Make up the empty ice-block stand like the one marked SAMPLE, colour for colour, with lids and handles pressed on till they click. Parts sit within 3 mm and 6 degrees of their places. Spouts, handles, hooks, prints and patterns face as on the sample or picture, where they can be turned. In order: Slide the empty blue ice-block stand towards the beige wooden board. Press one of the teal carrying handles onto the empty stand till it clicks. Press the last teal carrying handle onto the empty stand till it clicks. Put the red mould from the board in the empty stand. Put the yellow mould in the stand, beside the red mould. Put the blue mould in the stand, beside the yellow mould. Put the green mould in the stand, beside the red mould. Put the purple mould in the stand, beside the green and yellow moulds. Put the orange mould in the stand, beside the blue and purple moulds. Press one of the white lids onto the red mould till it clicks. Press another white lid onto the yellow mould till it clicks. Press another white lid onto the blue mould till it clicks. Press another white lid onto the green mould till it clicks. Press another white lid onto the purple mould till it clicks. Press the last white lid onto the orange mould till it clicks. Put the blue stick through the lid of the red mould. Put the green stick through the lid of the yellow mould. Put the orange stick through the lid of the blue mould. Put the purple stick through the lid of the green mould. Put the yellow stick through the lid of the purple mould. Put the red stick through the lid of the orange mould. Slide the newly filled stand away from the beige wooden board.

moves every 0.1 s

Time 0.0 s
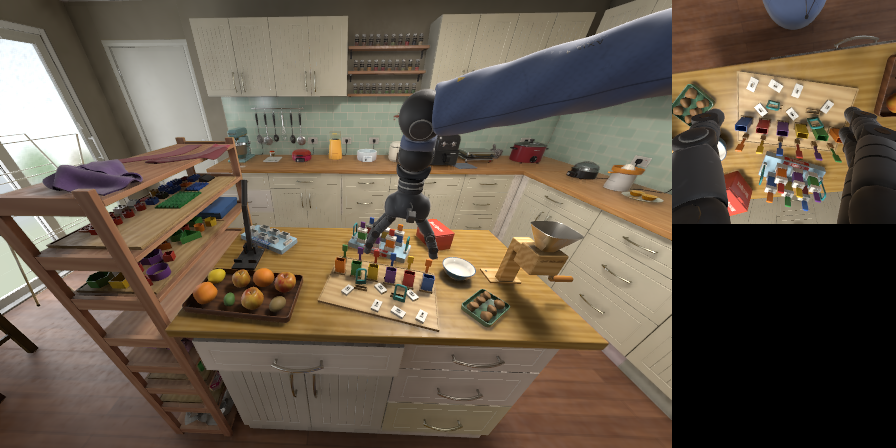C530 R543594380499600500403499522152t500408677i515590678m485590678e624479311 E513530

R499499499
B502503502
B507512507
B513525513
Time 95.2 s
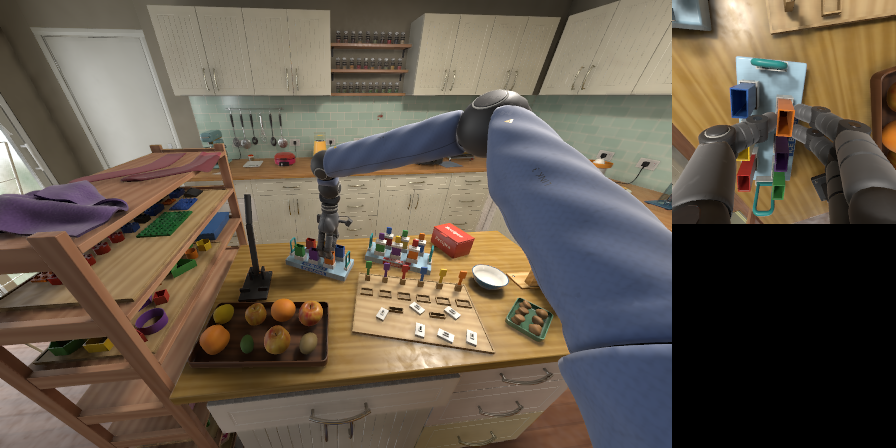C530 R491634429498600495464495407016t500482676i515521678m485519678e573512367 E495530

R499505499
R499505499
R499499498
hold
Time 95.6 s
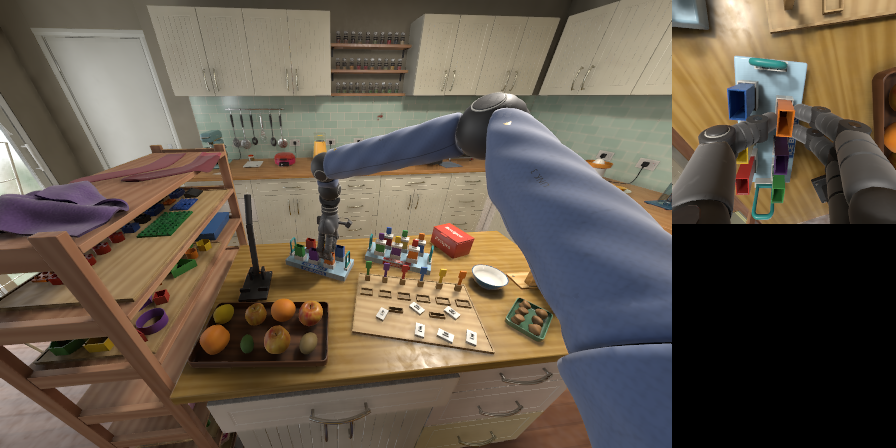C530 R491635429498600495464495407016t500482676i515521677m485519678e573513367 E495530

R499499499
hold
hold
hold
Rt500507497i500494498m500492497
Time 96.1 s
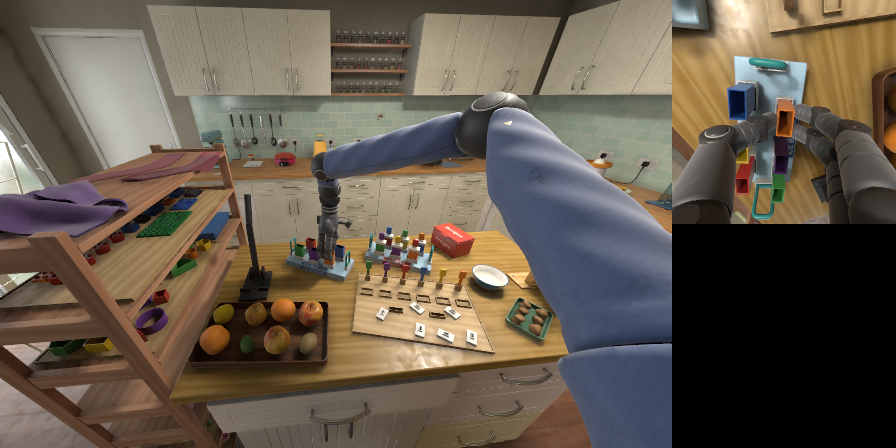C530 R491635429498600495464495407016t500482676i515521677m485519678e573513367 E495530

R500498499t500502499i500498499m500498499
Rt500499500i500501500m500501500
R499497499t500498500i500503500m500503500
Rt500497500i500504500m500504500
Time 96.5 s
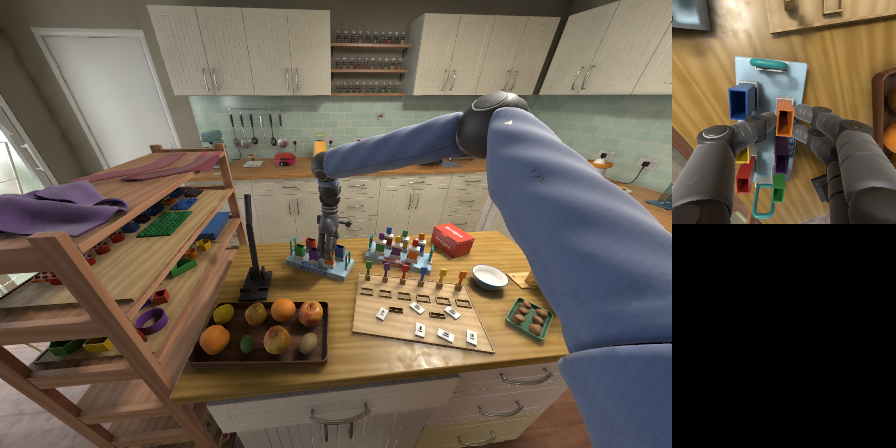C530 R491634429498600495464495407020t500479677i515523678m485521678e574513367 E495530

Rt500495500i500505500m500505500
Rt500494500
Rt500496500i500501500
R499498499t500495500i500502500m500503500
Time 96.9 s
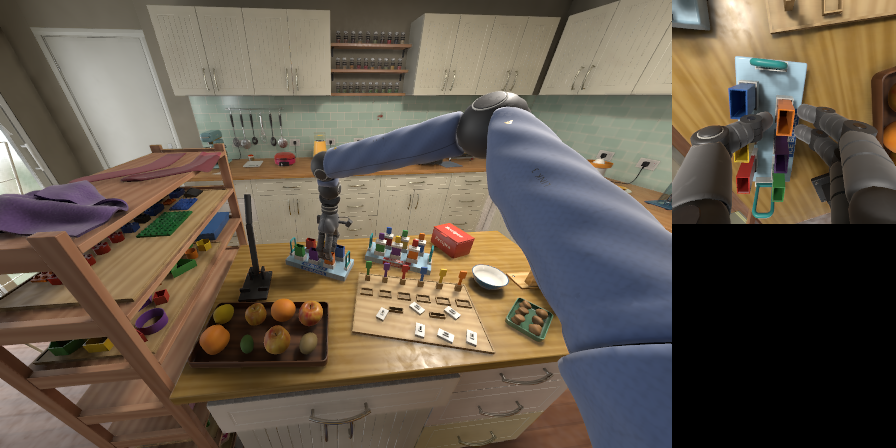C530 R491634429498600495464495407030t500474677i515526678m485526678e573513367 E495530

R499493499t500489500i500509501m500510500
R501486497
R508479493
R517477487500502500500
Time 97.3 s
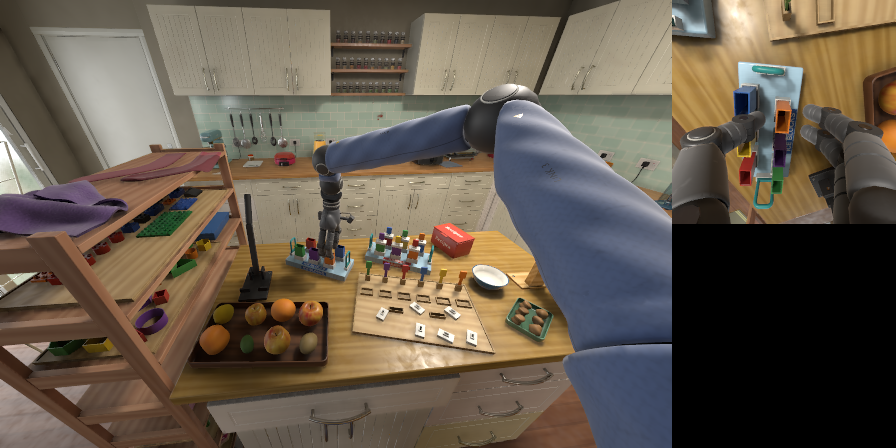C530 R494628427498600495464495407049t500463677i515535678m485535678e576510365 E495530

R531482478500505500500
R543490469500508500500e550493485
R550494465500510499500
R552497464500511499500
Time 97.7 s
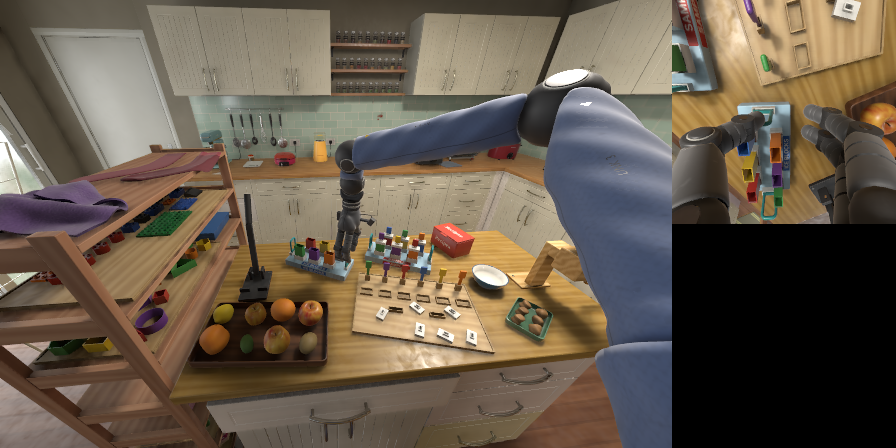C530 R512624415498600497452496412050t500463677i515535679m485535678e596505359 E495530

R551499464500512499500
R551501463500513499500e557505476
R551503463500514499500e555506474
R551505463500514499500e554508472
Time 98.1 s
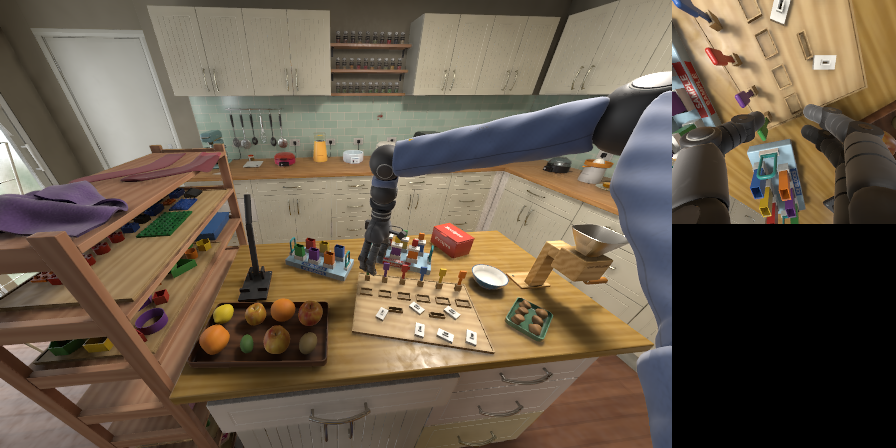C530 R534626400498600498436497423050t500463677i515535679m485535678e621507348 E495530

R551507463500513499500e551511471
R551511463500512499500e550514469
R549517465500510499500
R545522468499508499500
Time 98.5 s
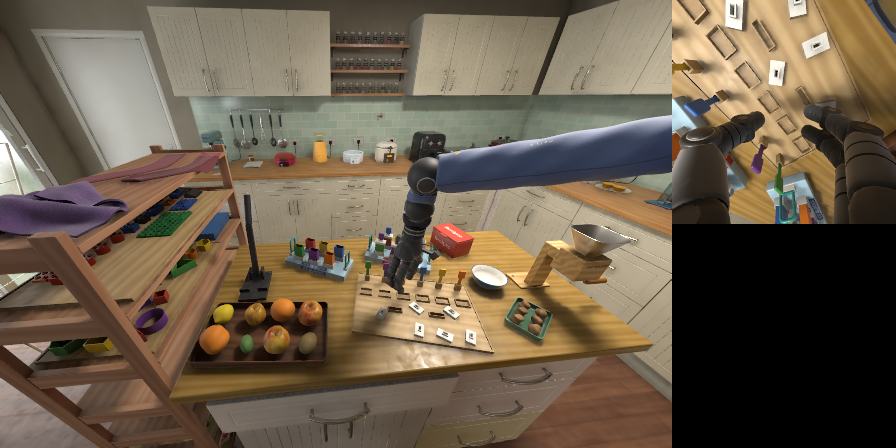C530 R555632386498600500424498435050t500463677i515535679m485535678e643512335 E495530

R536529474499506499500
R524532482499504499500e520521489
R512526490500502499500
R504517495
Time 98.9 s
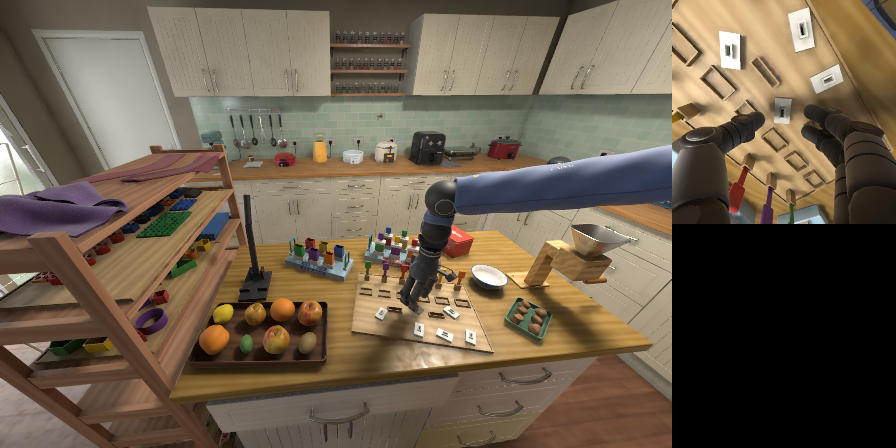C530 R565645379499600499421498439050t500463677i515535679m485535678e652521329 E495530

R500507497
hold
hold
hold
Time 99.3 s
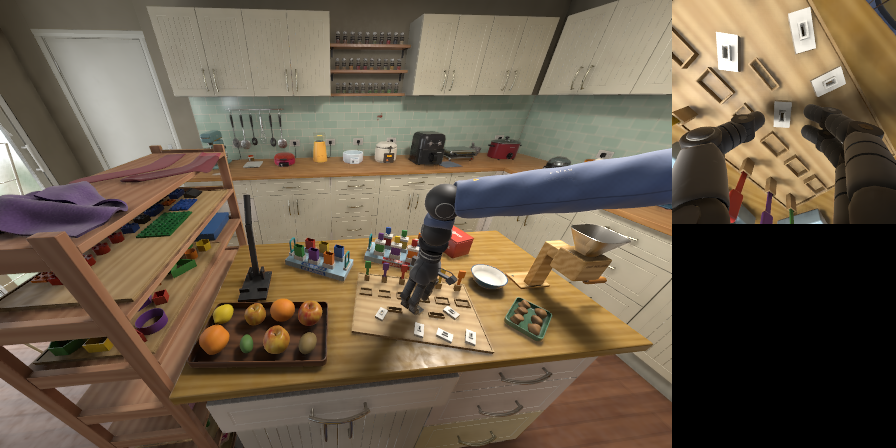C530 R565646379499600499421499439050t500463677i515535679m485535678e653522329 E495530

hold
hold
R498499500
hold
hold
R499498499
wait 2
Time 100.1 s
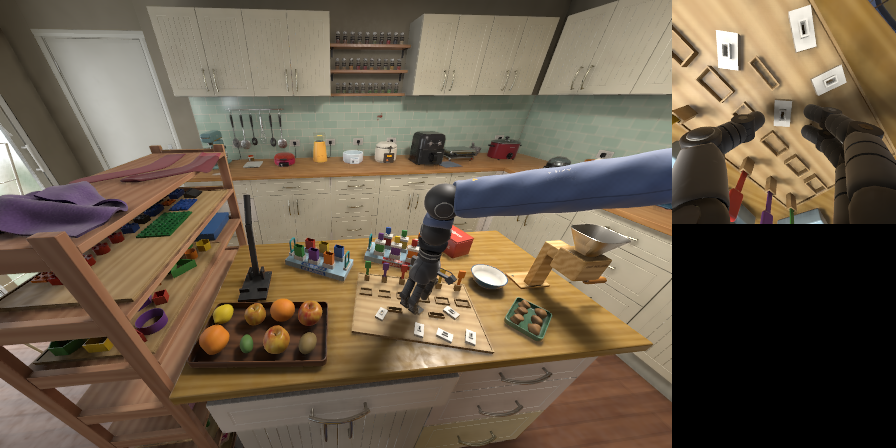C530 R565646379499600499421499439050t500463677i515535679m485535678e652522329 E495530

R499503499t500505500i500494500m500494500
R500507500
R500510499500501500500t500505500i500494500
R499509499t500505500i500494500m500494500
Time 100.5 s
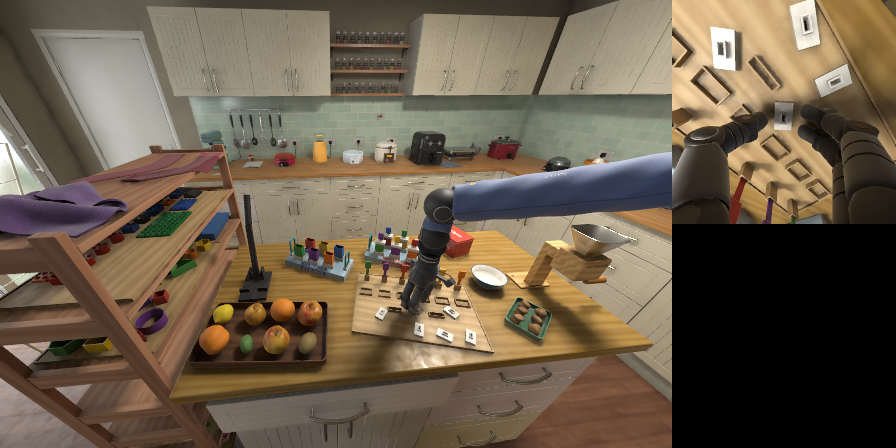C530 R565650379499600499421499439039t500468677i515529679m485530678e652524330 E495530

R499507499t500505500i500494500m500494500
R499504499t500505500i500494500m500494500
R499502498t500505500i500494500m500494500
Rt500505500i500494500m500494500
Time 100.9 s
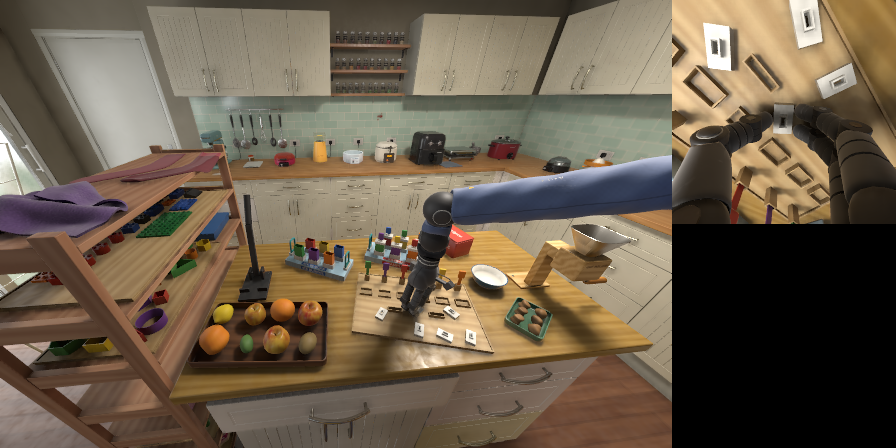C530 R565652379499600499421499439026t500474676i515522679m485523678e652525331 E495530

Rt500505500i500494500m500494500
Rt500505500i500494499m500494499
Rt500501499i500498499m500498499
Rt500504498i500496498m500497498
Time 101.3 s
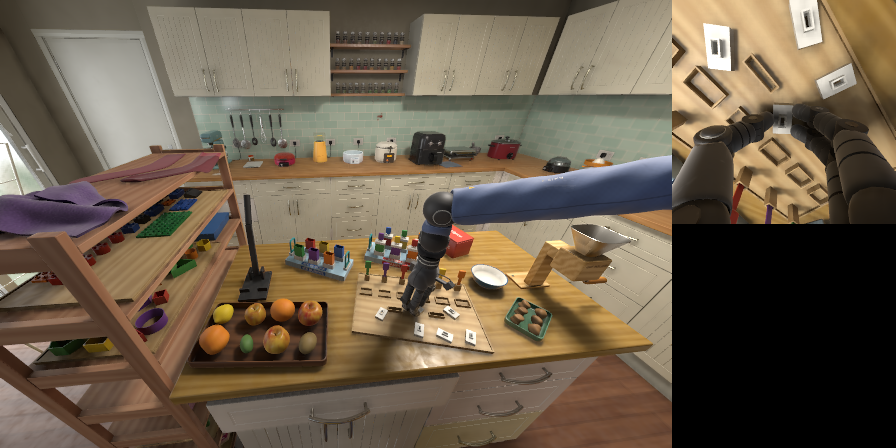C530 R565652380499600499421499439022t500475677i515520679m485520678e652525331 E495530

Rt500505498m500497498
Rt500506498m500496499
hold
hold
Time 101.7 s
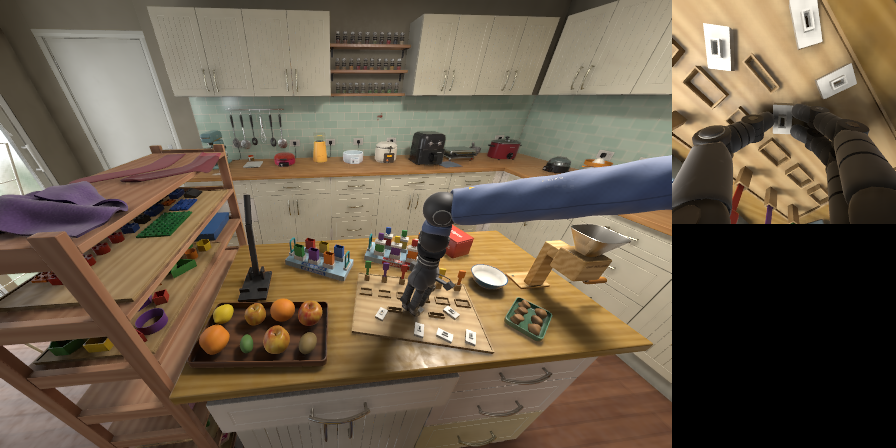C530 R565652379499600499421499439021t500476676i515519678m485520678e652525331 E495530

hold
R500492499
R499484500e501492496
R493472503500499500500e496484498
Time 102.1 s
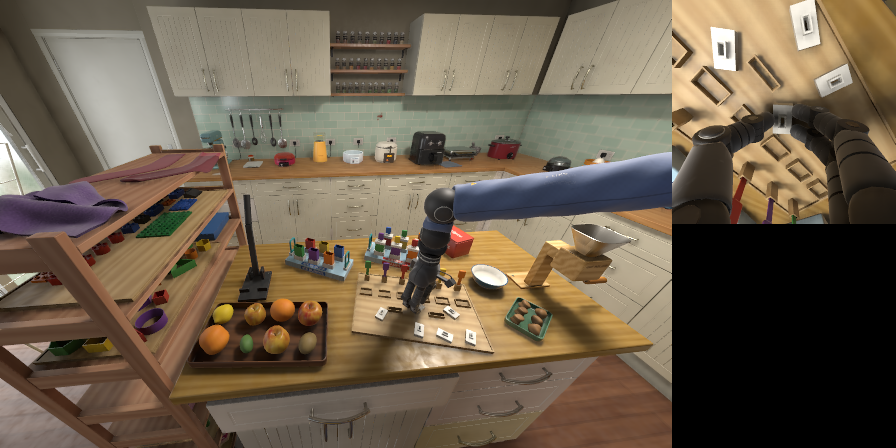C530 R565648380499600499421499439021t500476676i515519678m485520678e652524330 E495530

R486462508
R474458518500498499500
R463461527500496499500
R455469533499494499500e457479529
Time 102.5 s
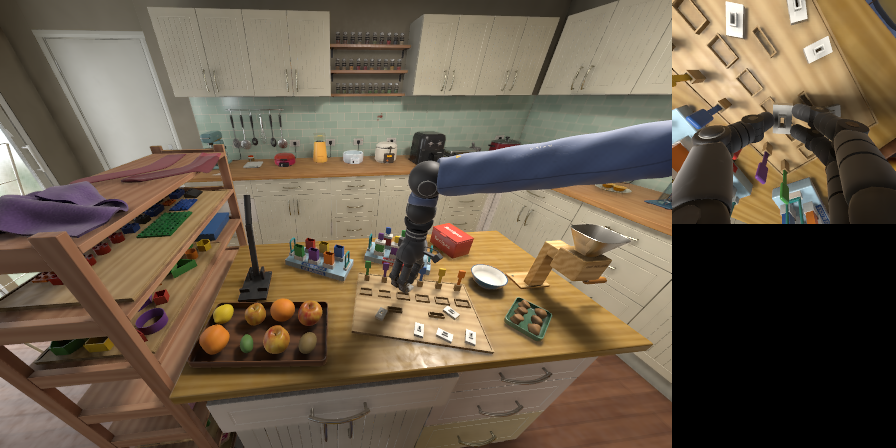C530 R553631389499600499424499436021t500476676i515519678m485520678e643514335 E495530

R452477536500493500500e453482530
R451483537500493500500e452488530
R450487536500492500500e450493530
R449491537501491501500e448496529
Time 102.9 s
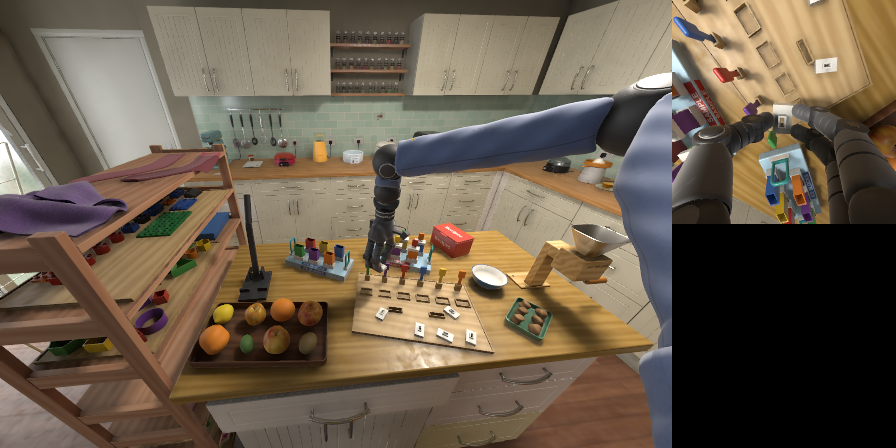C530 R532625404500600498431498427021t500476676i515519678m485520678e622507348 E495530

R448494538501491501500e447497527
R449496538501491500500e445500526
R449497537501491500500e443503524
R449498537501490500500e442505522
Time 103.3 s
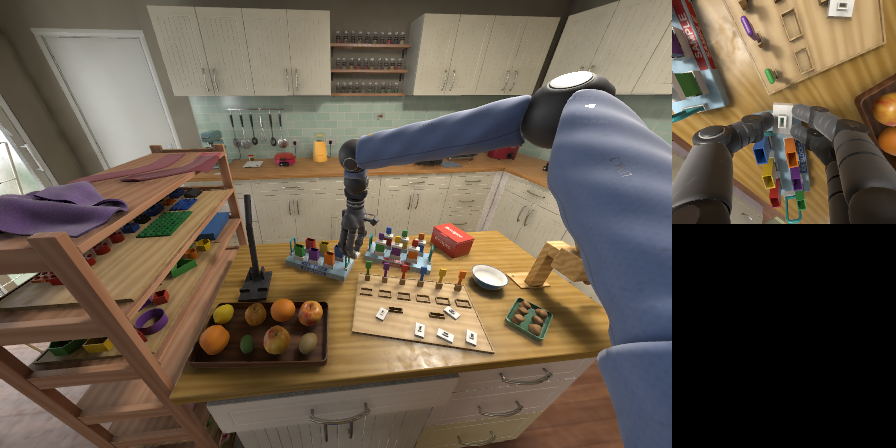C530 R511624421500600497442498419021t500476676i515519678m485520678e598506358 E495530

R449499538501490500500e440506519
R449499538502491500500e438507517
R449499538502492501500e435510515
R449499538501493501500e433512512
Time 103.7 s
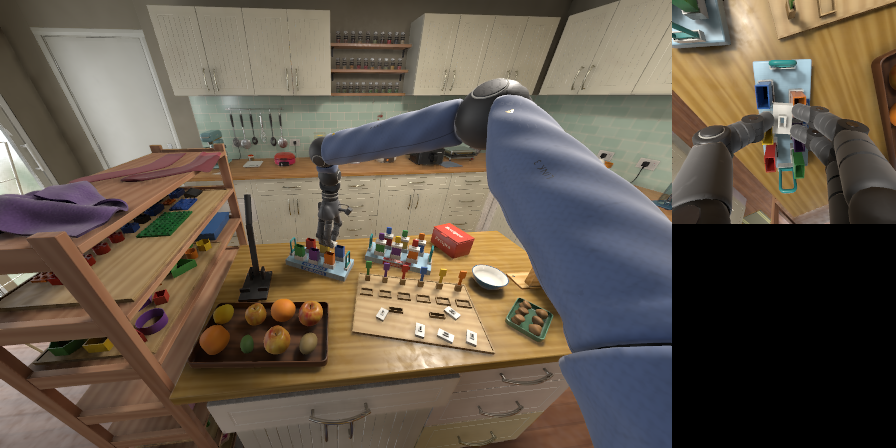C530 R489624437500600497453497412021t500476676i515519678m485520678e571508365 E495530

R450501537501493500500
R455502533502494500500
R463503528502496500500
R476505519502498500500
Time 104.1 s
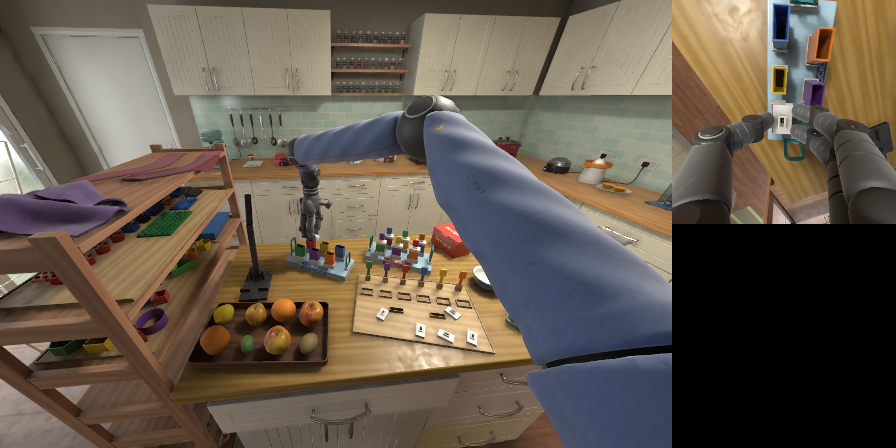C530 R472626450500600497460497408021t500476676i515519678m485520678e544514368 E495530

R487506511502499500500
R495504503
R499501500
hold
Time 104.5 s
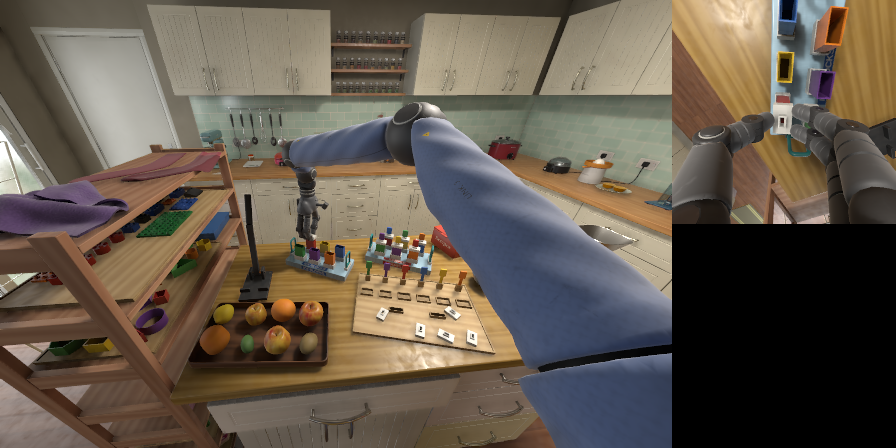C530 R470627452500600498460498408021t500476676i515519678m485520678e538517368 E495530

hold
hold
R499500498502500500500
R499502497503500500500
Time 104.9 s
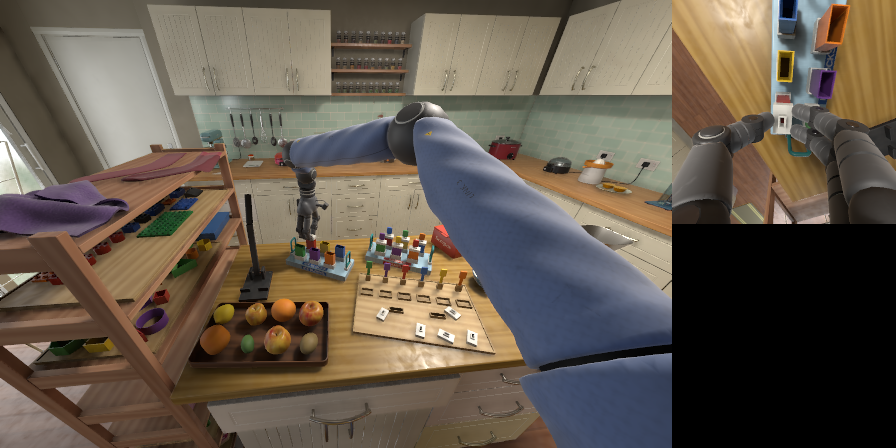C530 R470628452500600500460500408021t500476676i515519678m485520678e539517368 E495530

R499503498
R499504498
R499505499
R499505499
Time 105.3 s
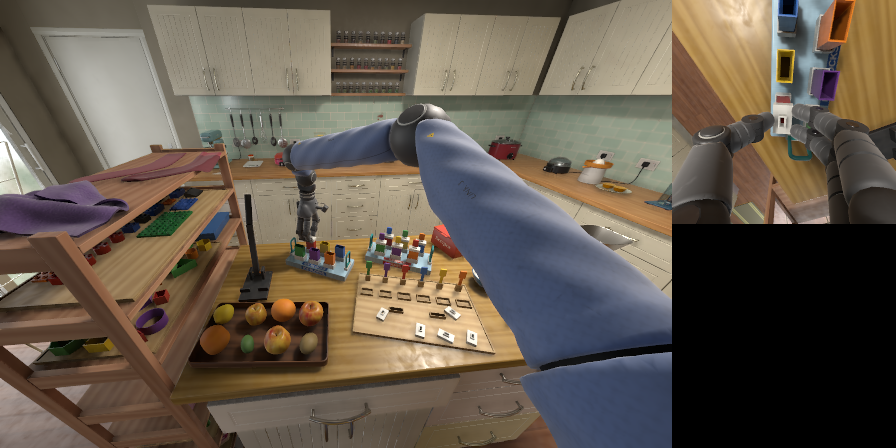C530 R470630452500600501460501408021t500476676i515519678m485520678e540518369 E495530

R499504498
R500504498
R500504498
R499498498
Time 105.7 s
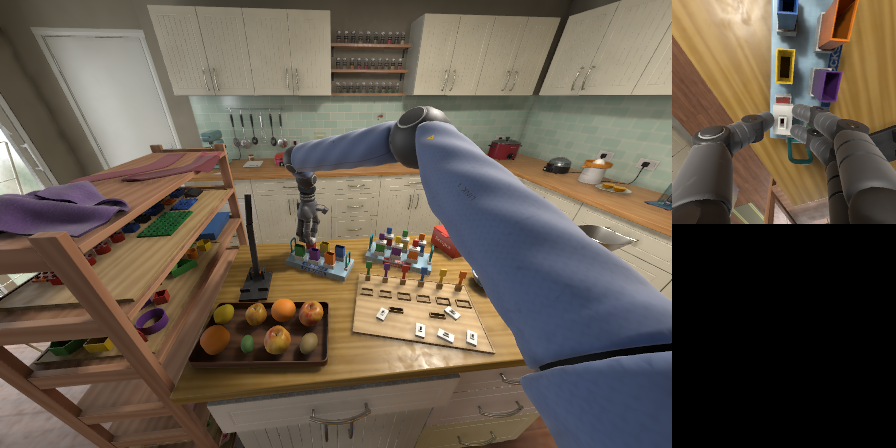C530 R470632452499600501460501408022t500476676i515519678m485520678e541519369 E495530

R499498499
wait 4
Rt500507498i500496499m500495498
Rt500515495i500489497m500489496
Rt500525490i500481493m500481493
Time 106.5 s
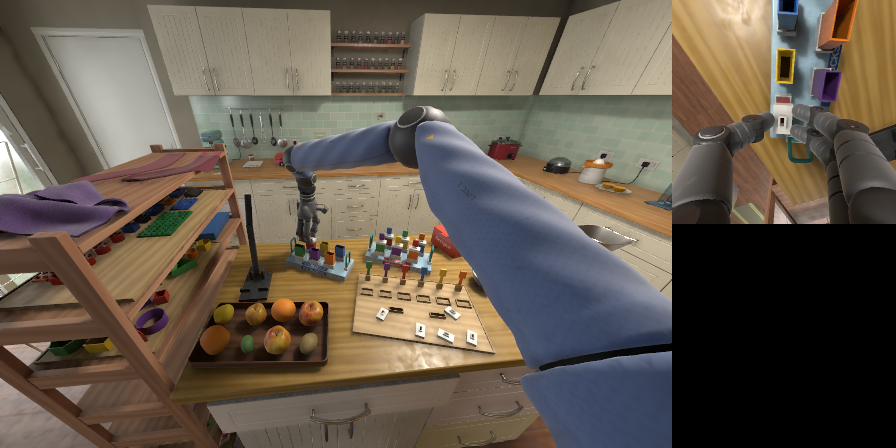C530 R470631452499600501460501408020t500477676i515519678m485519678e541519369 E495530

R500500499t500529487i500477491m500478491
R499501498m500478491
R499503498t500524489i500480492m500480492
R499504498t500520492i500484494m500484494
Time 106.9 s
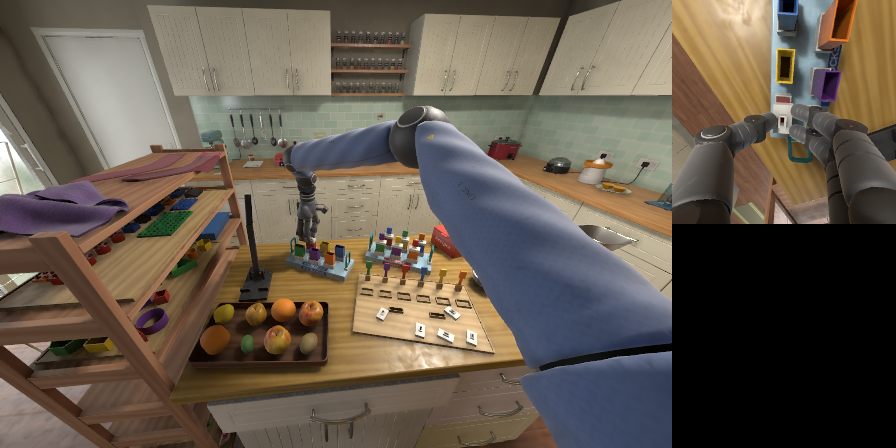C530 R470631453499600501460501408016t500479675i515518678m485518678e541519369 E495530

R499506499t500516494i500486495m500487495
R499508498t500512495i500489496m500489496
R499510498t500509497i500492497m500492497
R500512498t500505499i500495499m500495499
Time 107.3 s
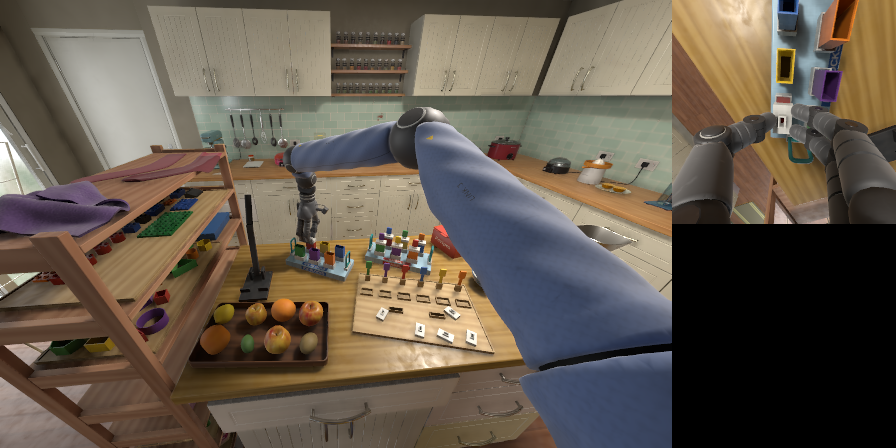C530 R469632453499600502460502408018t500478675i515518678m485519678e540519370 E495530

R500513498t500503500i500496499m500497499
R499514498
R499514498
R499510499t500508498i500494498m500495499
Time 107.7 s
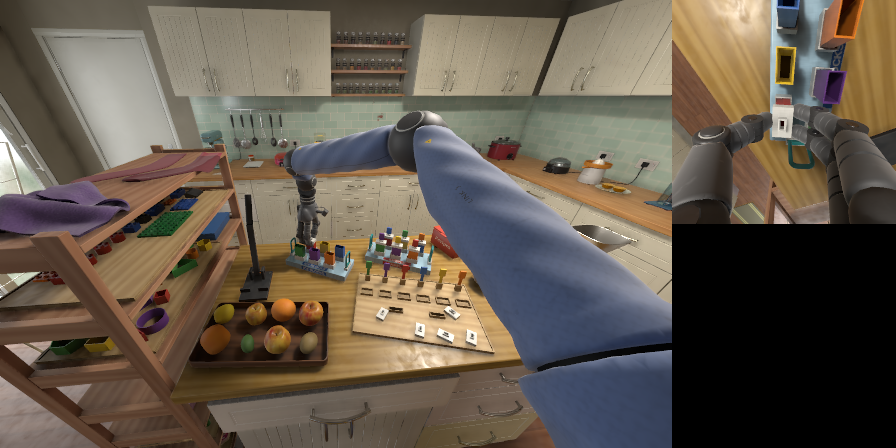C530 R470634453499600501460501408022t500476676i515519678m485520678e540521370 E495530

Rm500494499
Rt500509497i500493498
Rt500510497i500492498m500493498
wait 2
R500505498t500504499i500497499m500497499
R500504498t500499500i500501500m500501500
